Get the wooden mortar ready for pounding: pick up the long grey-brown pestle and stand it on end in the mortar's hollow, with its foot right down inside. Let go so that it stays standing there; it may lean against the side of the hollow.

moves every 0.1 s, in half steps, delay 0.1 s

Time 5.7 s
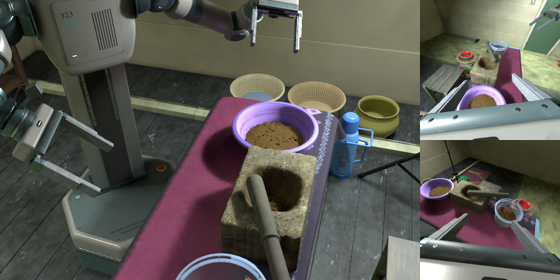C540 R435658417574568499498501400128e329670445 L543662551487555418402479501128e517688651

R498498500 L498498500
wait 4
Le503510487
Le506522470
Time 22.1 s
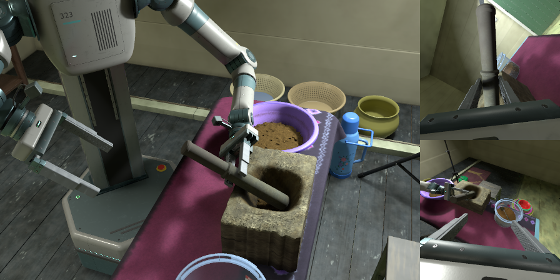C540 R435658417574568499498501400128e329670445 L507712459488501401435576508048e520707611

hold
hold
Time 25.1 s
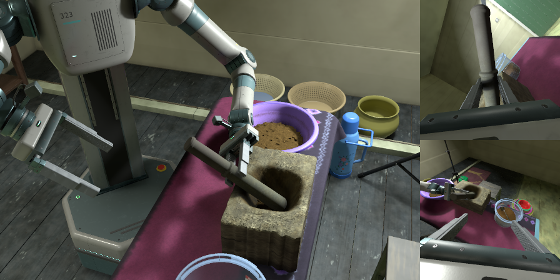C540 R435658417574568499498501400128e329670445 L507712459489500401433574507043e520707611

hold
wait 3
L502502502
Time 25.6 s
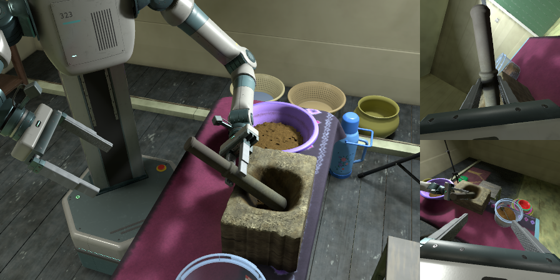C540 R435658417574568499498501400128e329670445 L507712459489500401433574507043e520707611

hold
hold
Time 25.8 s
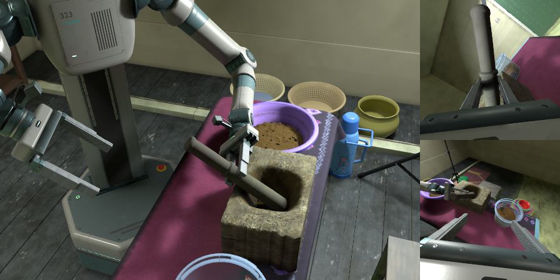C540 R435658417574568499498501400128e329670445 L507712459489500401433574508043e520707611

hold
hold
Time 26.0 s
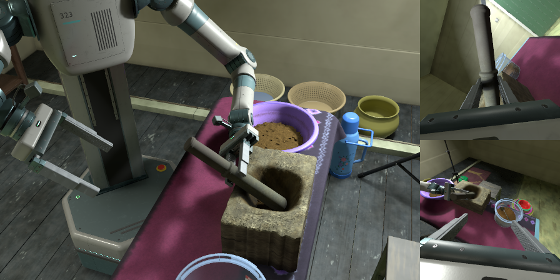C540 R435658417574568499498501400128e329670445 L507712459489500401434574508043e520707611

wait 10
L504500501500500502510
L504500501500500502503
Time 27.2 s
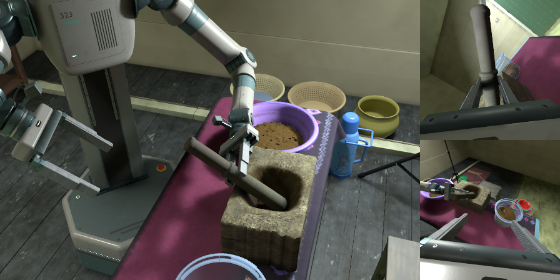C540 R435658417574568499498501400128e329670445 L507712459489500401433574508047e520707611

hold
L500498502
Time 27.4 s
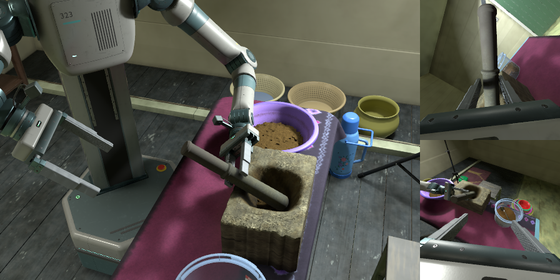C540 R435658417574568499498501400128e329670445 L508712459489501401433574508047e520707611

hold
hold
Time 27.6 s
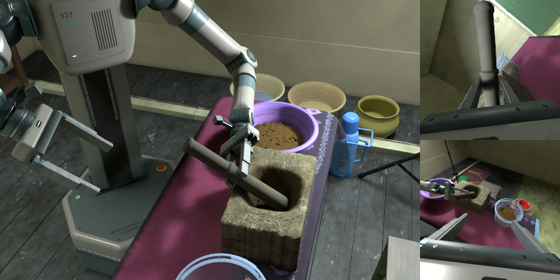C540 R435658417574568499498501400128e329670445 L508712459489501401433574508047e520707611

hold
hold
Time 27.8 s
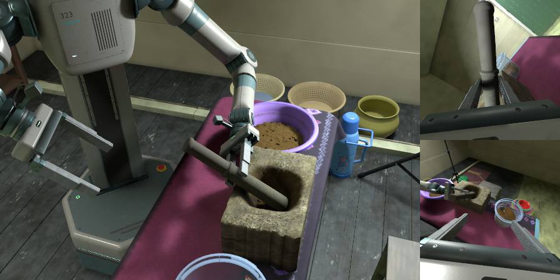C540 R435658417574568499498501400128e329670445 L508712459489501401433574508047e520707611

hold
hold
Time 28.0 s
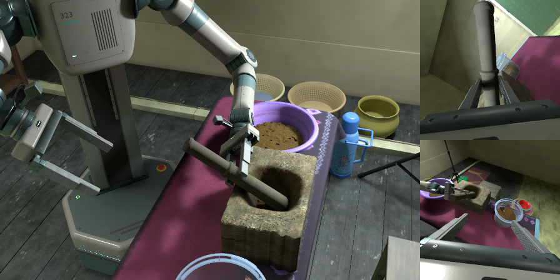C540 R435658417574568499498501400128e329670445 L508712459489501401433574508047e520707611

hold
L500498502496500501504
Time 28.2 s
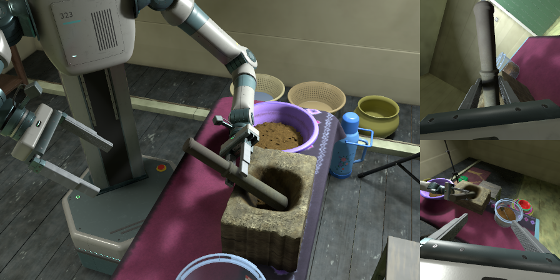C540 R435658417574568499498501400128e329670445 L508712459489501401433574508047e520707611

hold
hold
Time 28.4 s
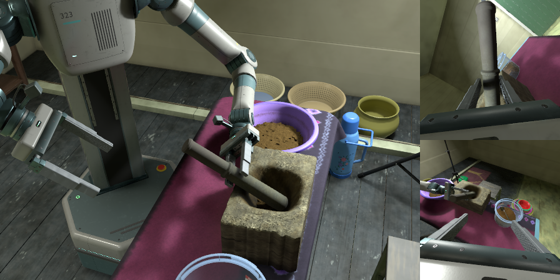C540 R435658417574568499498501400128e329670445 L508712459489501401433574508052e520707611

hold
L498498502498500500500
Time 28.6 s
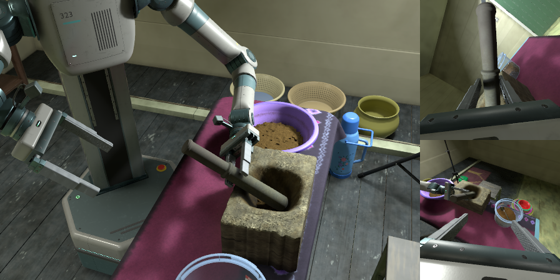C540 R435658417574568499498501400128e329669445 L508712459489501401433574508052e520707611

hold
hold
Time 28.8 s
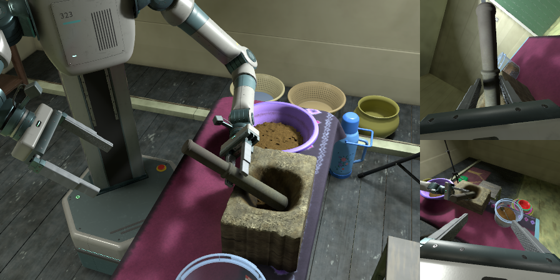C540 R435658417574568499498501400128e329670445 L508712459489501401433574508052e520707611

L498498502498500500504
hold
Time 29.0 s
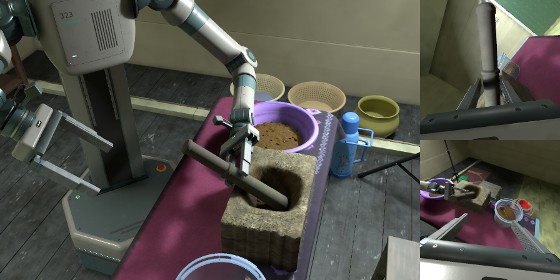C540 R435658417574568499498501400128e329670445 L508712459489501401433574508052e520707611

hold
hold
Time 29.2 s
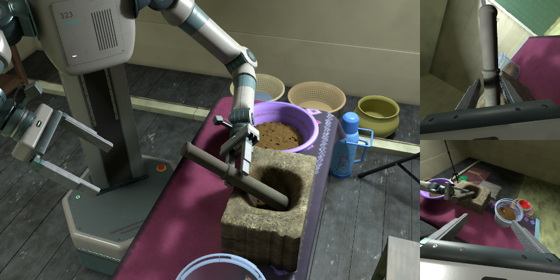C540 R435658417574568499498501400128e329670445 L508712459489501401433574508056e520707611

hold
hold
